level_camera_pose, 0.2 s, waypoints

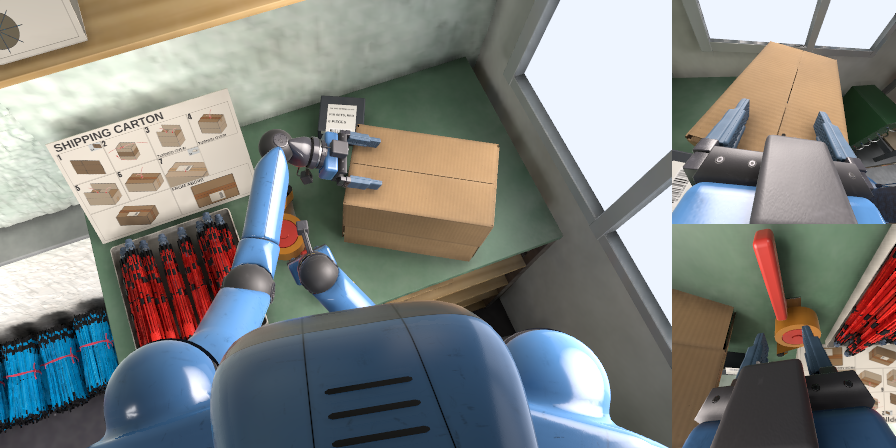R -68 1300 430, -16 88 44, -89 7 -46, 50. L 84 1170 609, 94 33 0, 0 0 -100, 94. Base. Camera 1416, 0 93 37, 100 0 0
R483825358484588544411507454050 L521792402594533500500500400094 B500500500

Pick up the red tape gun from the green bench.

R483826361483590540410503456050 L521793403594534501501500400094
